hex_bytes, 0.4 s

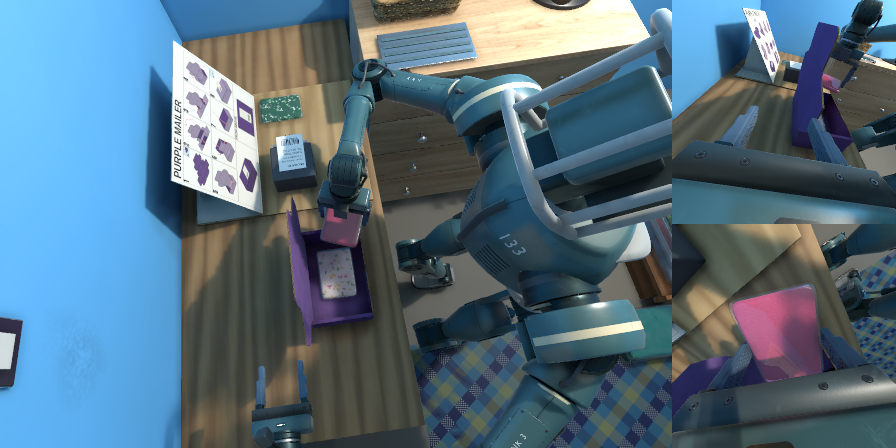R -26 905 359, -5 100 -9, 97 3 -23, 95. L -157 851 -2, -14 26 95, 99 0 14, 70. Base. Camera 1822, -5 94 35, 100 5 0

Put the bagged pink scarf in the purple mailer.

3BF8518E07C67F74982878008008008008008005D5800800800
